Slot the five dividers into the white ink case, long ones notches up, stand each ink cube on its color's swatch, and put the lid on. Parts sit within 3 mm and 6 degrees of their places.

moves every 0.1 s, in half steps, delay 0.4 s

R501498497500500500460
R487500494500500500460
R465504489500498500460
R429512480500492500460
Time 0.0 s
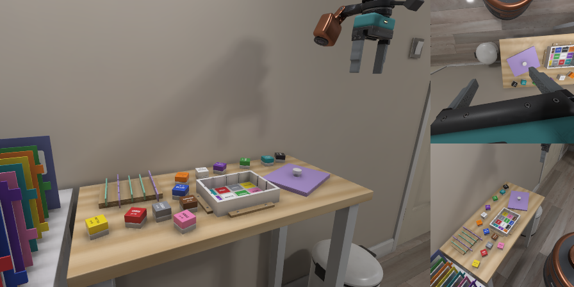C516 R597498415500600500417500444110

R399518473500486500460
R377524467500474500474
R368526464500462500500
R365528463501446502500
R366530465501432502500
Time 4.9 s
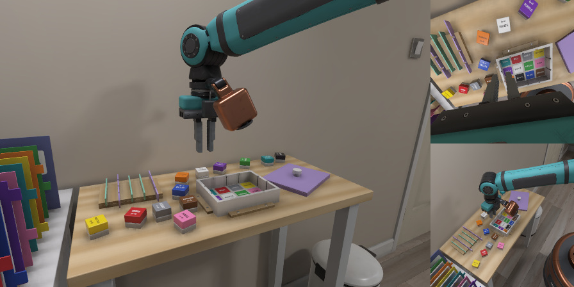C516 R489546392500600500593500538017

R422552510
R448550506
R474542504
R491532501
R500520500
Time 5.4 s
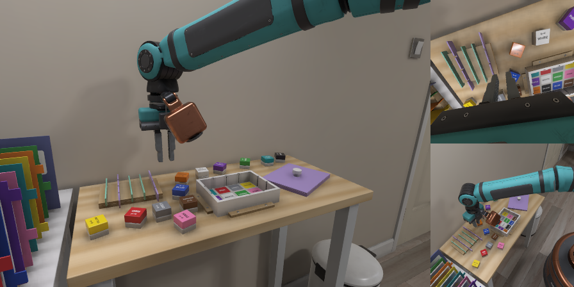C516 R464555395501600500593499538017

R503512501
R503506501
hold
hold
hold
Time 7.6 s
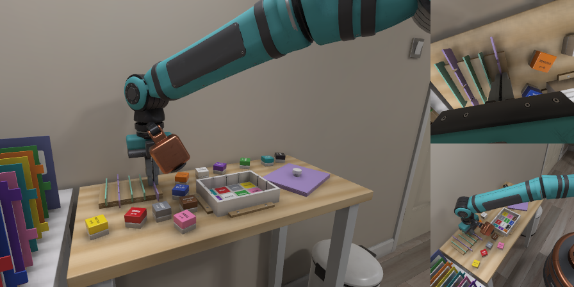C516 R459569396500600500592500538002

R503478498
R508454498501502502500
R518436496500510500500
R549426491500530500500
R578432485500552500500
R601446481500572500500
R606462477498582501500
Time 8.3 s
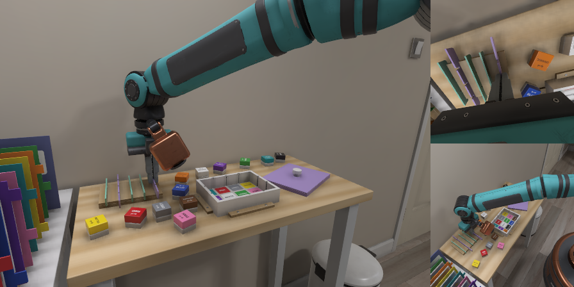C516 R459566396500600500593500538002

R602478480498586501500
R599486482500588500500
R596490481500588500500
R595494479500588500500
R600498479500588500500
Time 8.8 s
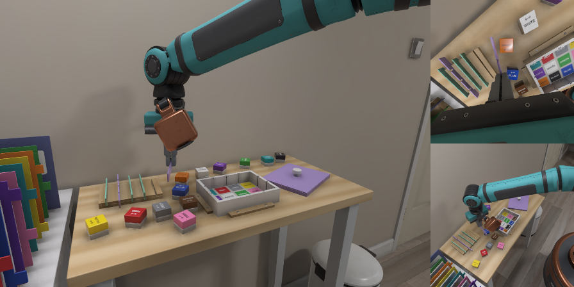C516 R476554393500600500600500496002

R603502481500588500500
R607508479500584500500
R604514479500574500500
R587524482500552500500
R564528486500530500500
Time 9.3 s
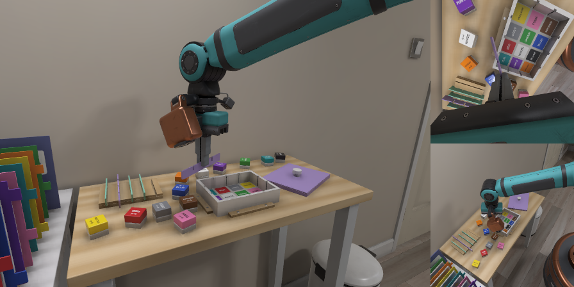C516 R496553389500600500577500436002

R536530494
R517526497
R505520497
R502514499
R502506499
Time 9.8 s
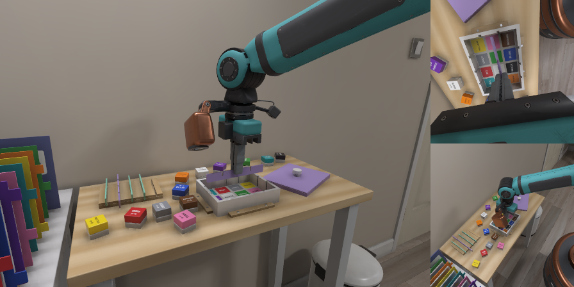C516 R514558385499600500544500410002

hold
hold
hold
R502502499
R501506497
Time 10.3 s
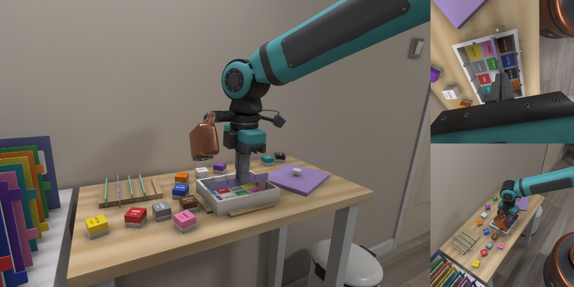C516 R515562385500600500543500410002

R501512497
R502514499
R502510499
hold
hold
hold
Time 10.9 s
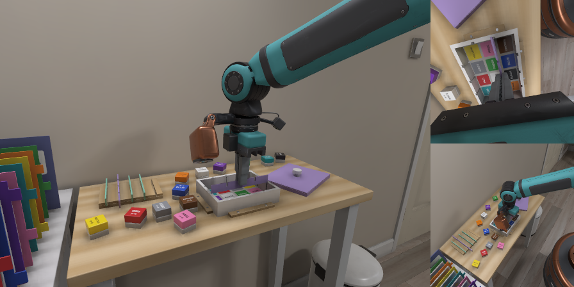C516 R515564385500600500543500410002

R502500496
R502498496
hold
hold
R502500499
R501502502
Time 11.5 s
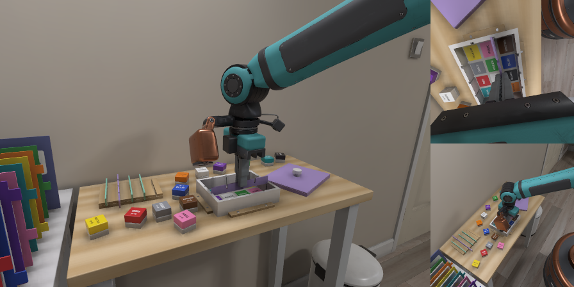C516 R515564385500600501543500410002

hold
hold
R501500502498500501500
R499498503
hold
hold
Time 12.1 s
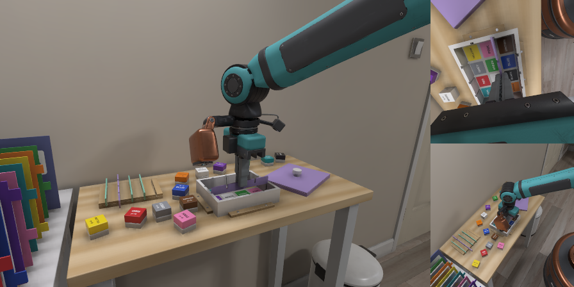C516 R515564385501600500543500410002

R502500499
R501502497
hold
hold
R502500496
R503498493
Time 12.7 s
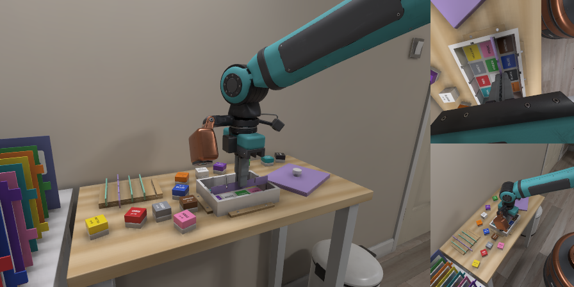C516 R515564385501600500543499410002

hold
hold
R503500501
R501500502
hold
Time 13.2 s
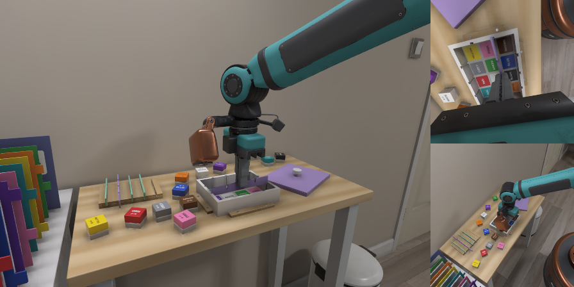C516 R515564384500600500543500410002

hold
hold
R501498502
R501502502
R501506502
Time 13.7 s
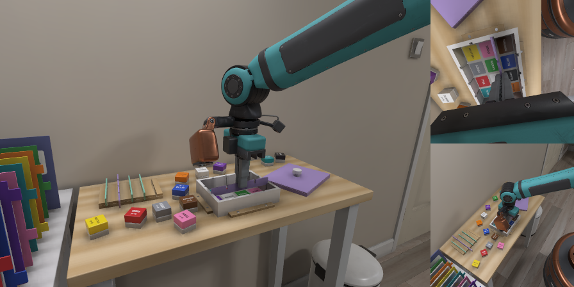C516 R515564385500600500543500410002

R502510499
R502512499
R502514499
R502514499
R502512499
R502512499
R502512499
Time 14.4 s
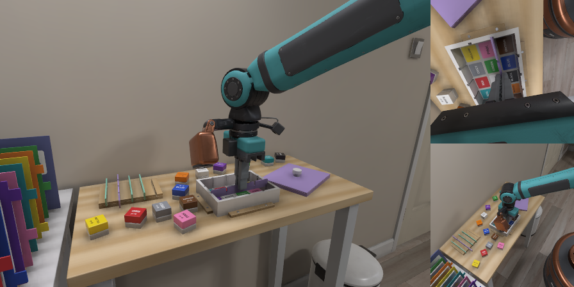C516 R515566385500600500543500410002

R502512499
R502512499
R502510499
R502510499
R502498499500500500500
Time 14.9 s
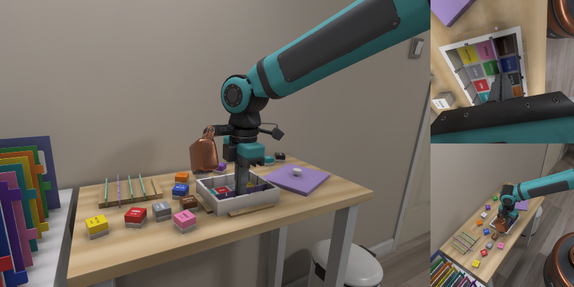C516 R515570385500600500543500410002

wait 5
R502498499502500499515
hold
hold
hold
hold
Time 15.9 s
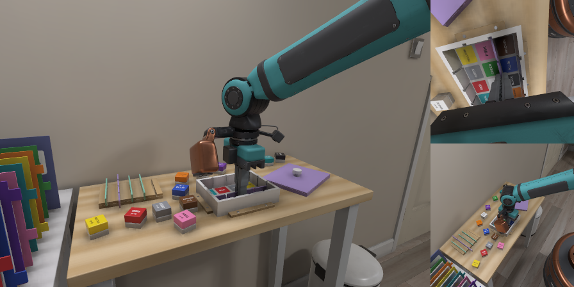C516 R515570385499600499543500410002

hold
R502472499
R495448499500496500500
R461430501500482500500
R419432502500462500500
R384448505500440500500
R368464506500424500500
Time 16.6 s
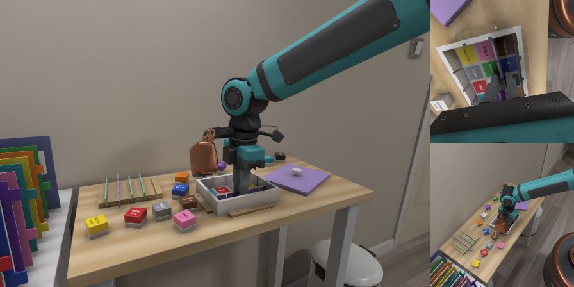C516 R515569385500600500543500410017

R362476505500412500500
R364484504500408500500
R364490504500406500500
R367494504498406501500
R365498505498404501500
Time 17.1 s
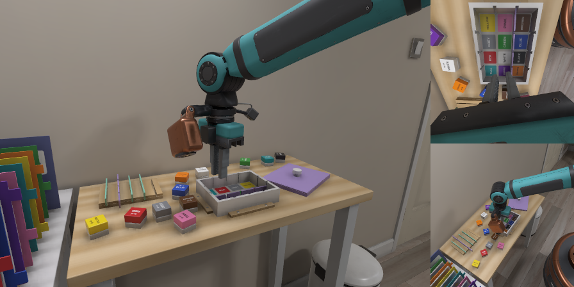C516 R496557386500600500572500430017

R363502506498406501500
R362508505501412502500
R366512503501424502500
R384518503501444502500
R408522503501464502500
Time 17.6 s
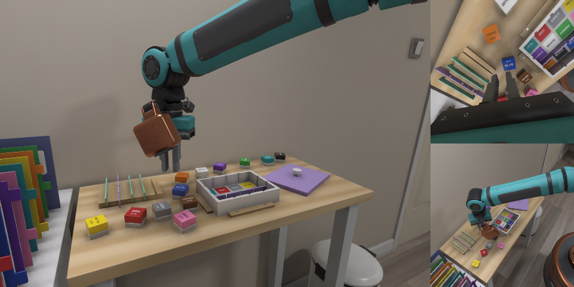C516 R467556387500600500600499492017

R445526503
R474526500
R493520500
R500514500
hold
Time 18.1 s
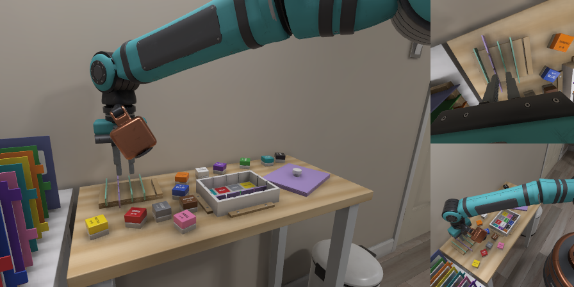C516 R442560388500600500593500537017

hold
hold
hold
R502510499
R502522499
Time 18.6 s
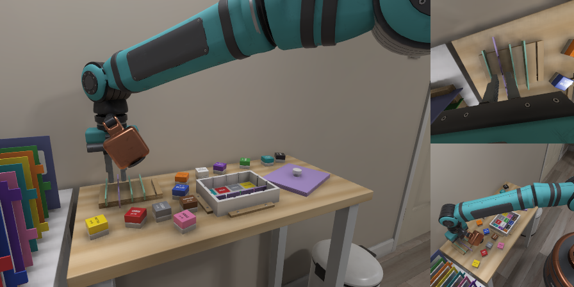C516 R440564388500600500592500538017

R502532499
R503528501
R504518500
hold
hold
hold
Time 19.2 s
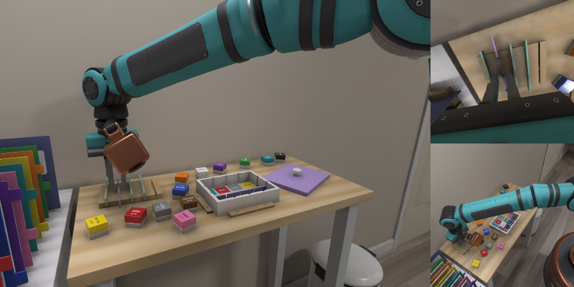C516 R439568388500600500592500538017

R502496499500500500483
hold
hold
hold
hold
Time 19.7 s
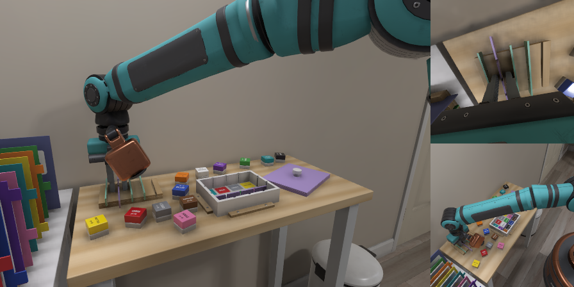C516 R440570388500600500592500538009

hold
R503488501
R503476501
R510452501500502500500
R523434500500508500500
R559428504500528500500
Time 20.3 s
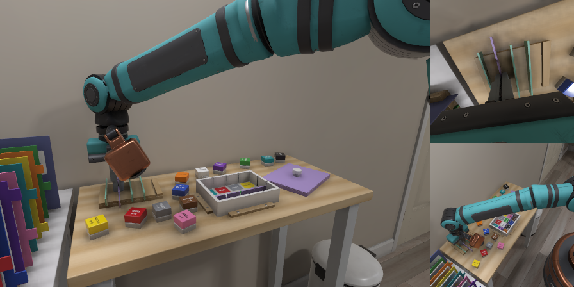C516 R440570388500600500592500538002

R594432508500548500500
R621448510500570500500
R631462511500582500500
R630476510500588500500
R628484511500592500500
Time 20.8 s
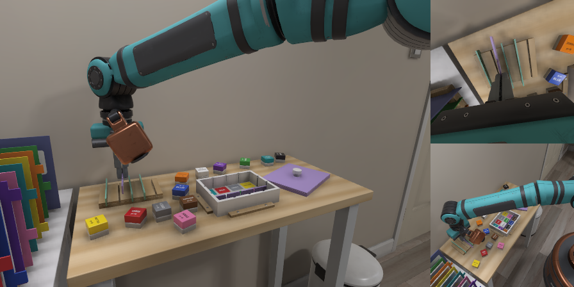C516 R447559389500600500597500526002

R627490509500592500500
R627494509499592498500
R630498510499592498500
R633502510499590498500
R633508510500582500500
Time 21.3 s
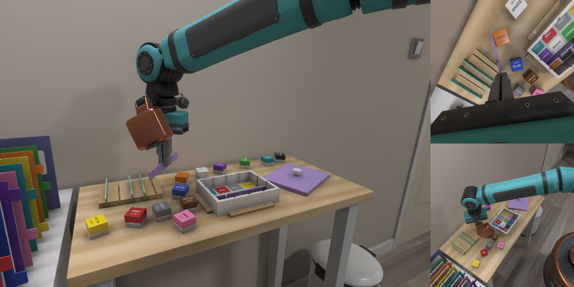C516 R474553391500600500593500464002

R627514509500570500500
R604522509502548499500
R578526504502528499500
R544528503
R522526501
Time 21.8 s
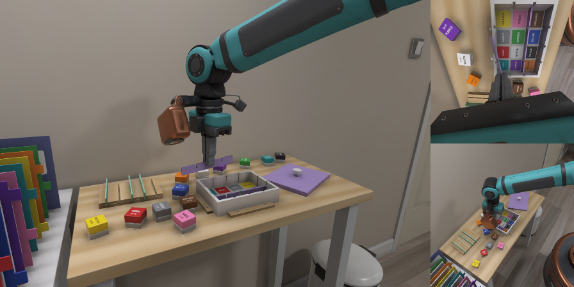C516 R501555393500600499554500416002

R507520500
R502514499500500500500
hold
R502502499
hold
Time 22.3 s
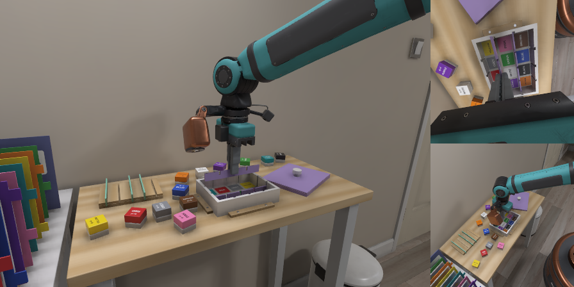C516 R511561394500600500543500410002

hold
hold
R501502497
R501506497
R501512497
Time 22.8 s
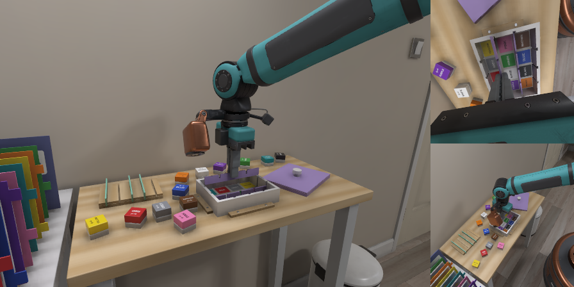C516 R511562394500600500543500410002

R502514499
hold
hold
hold
hold
R502498499
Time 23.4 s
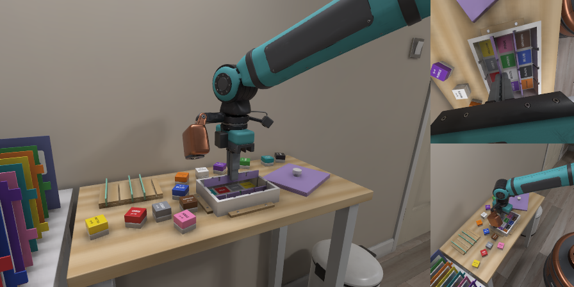C516 R511564394500600500543500410002

R502502499
R502506499
R502510499
R502512499
R502512499
R502512499
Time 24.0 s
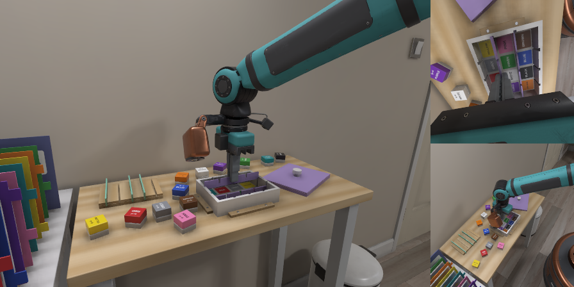C516 R511565394500600500543500410002

R502512499
R502514499
R502514499
R502514499
R502512499
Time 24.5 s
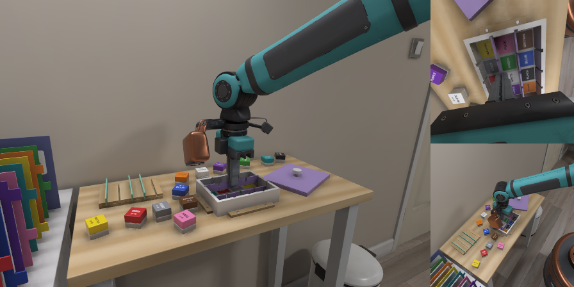C516 R511568394500600500543500410002

R502510499
R502510499
R502498499
hold
hold
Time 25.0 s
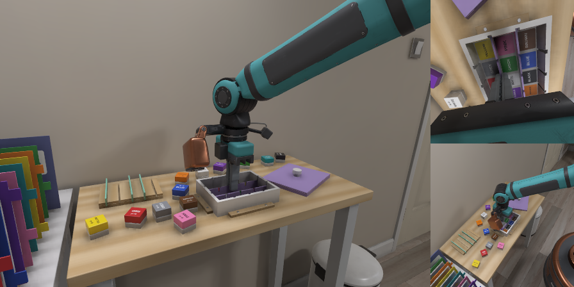C516 R511571393500600500543500410002

hold
hold
hold
R503498501500500500515
hold
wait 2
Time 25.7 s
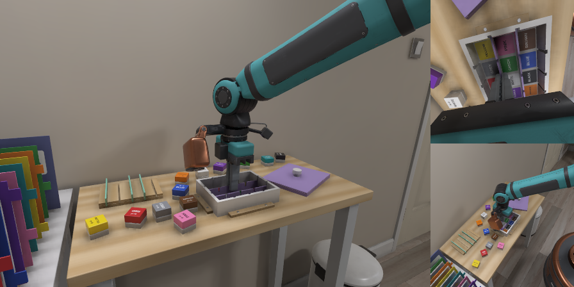C516 R511571393500600500543500410002

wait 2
R502474499
R495452499500498500500
R468430498500482500500
R436428499500460500500
R407440501500436500500
R394460499500422500500
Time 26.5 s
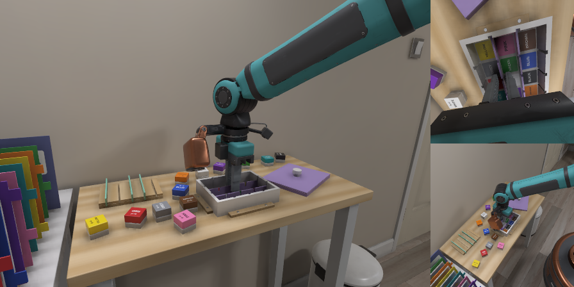C516 R511569394500600500543500410017

R393476497500414500500
R397486497500410500500
R403490498498408501500
R403494498498408501500
R401498499499410503500
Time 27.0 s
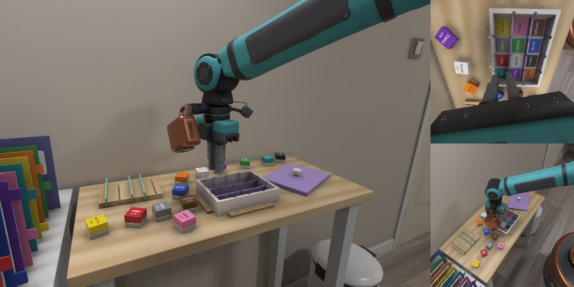C516 R495557394500600500573500431017

R398502499501412502500
R394508499501414502500
R394512499500420500500
R406520499500440500500
R427524500500462500500
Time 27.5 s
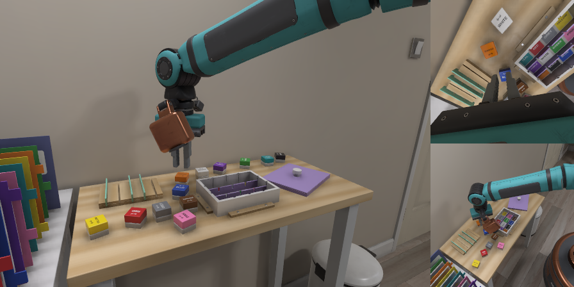C516 R474556394500600500600500491017

R457526498
R480524498
R497520499
R503514501
hold
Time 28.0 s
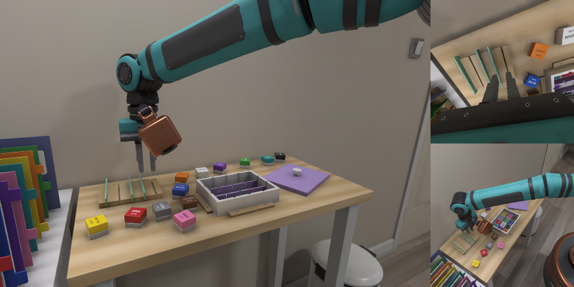C516 R454560394501600500593499537017

hold
hold
hold
R502510499
R502524499
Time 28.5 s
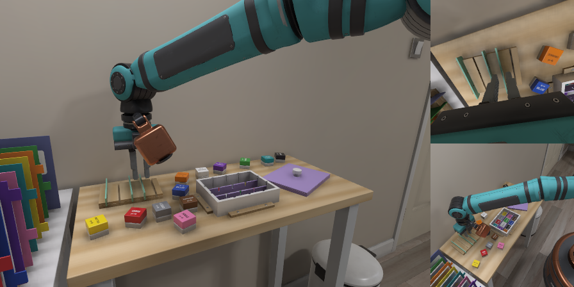C516 R452564394500600500593500538017

R502532499
R503528501
R503516501
hold
R503500498
hold
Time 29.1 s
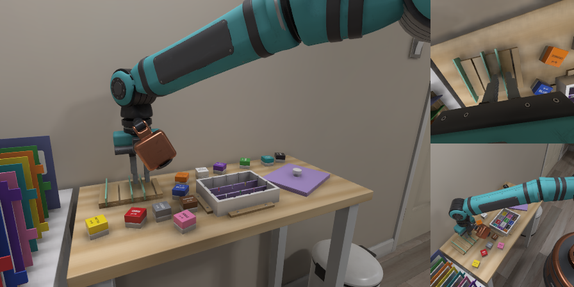C516 R452568394500600500593500538017

hold
hold
R503496501500498500483
hold
hold
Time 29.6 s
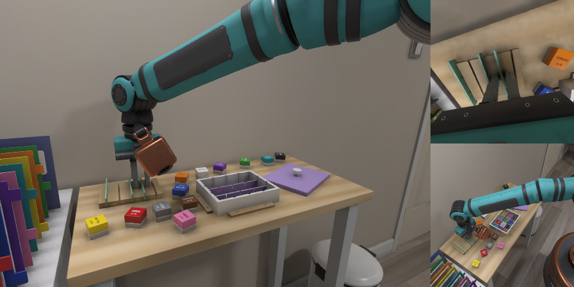C516 R453570394500600500593500538017

hold
hold
hold
R502488499
R502476499
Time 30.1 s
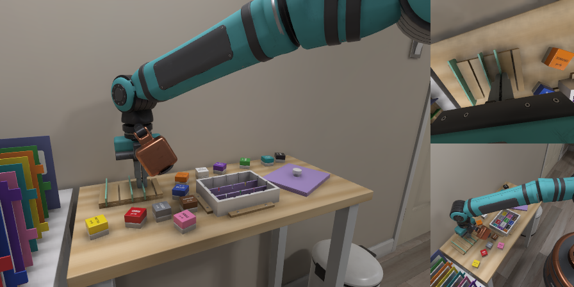C516 R453570394500600500592500539002

R508454498
R520436497
R553428498
R588430495
R620446492498498501500
R634462489498496501500
R639478490500496500500
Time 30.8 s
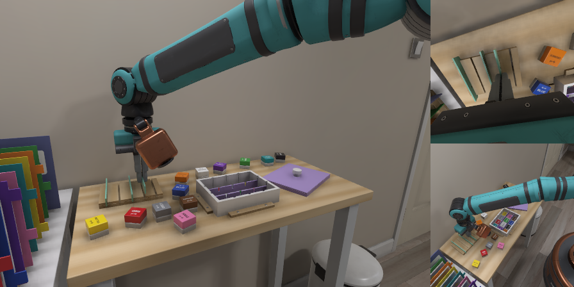C516 R454563393500600500592500539002

R639486490500496500500
R640494492502496499500
R639500490499496498500
R633508491
R623514490499496498500
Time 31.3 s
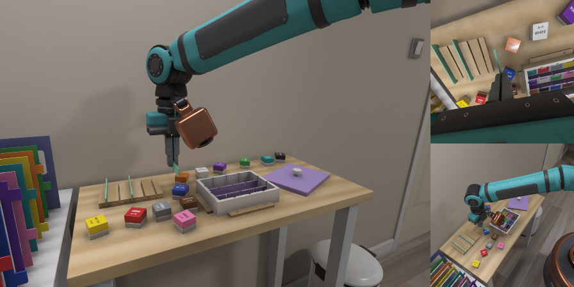C516 R479554392499600500591501540002

R599522493
R572528496
R540530497
R520526497
R506520499
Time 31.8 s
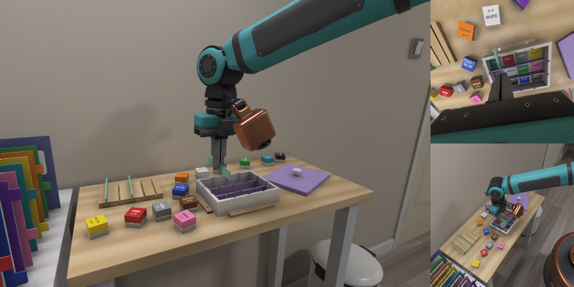C516 R506556390499600499590501543002

R502514499
hold
hold
hold
R502502499
